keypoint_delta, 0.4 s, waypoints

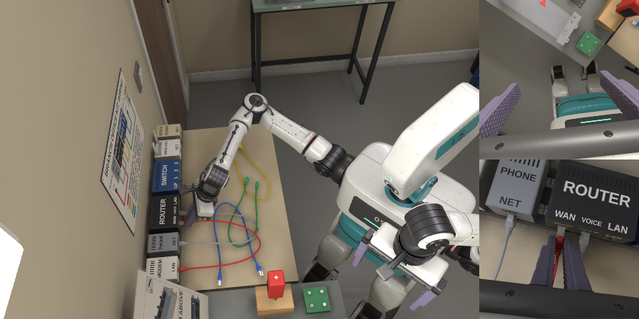R -222 1133 608, -46 89 -9, -18 0 98, 12. L 287 816 283, 0 100 0, -73 0 69, 128. Base. Camera 2075, -3 79 61, 100 4 0

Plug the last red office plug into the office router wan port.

R491494502511507520517507496 L500500500 B500500500
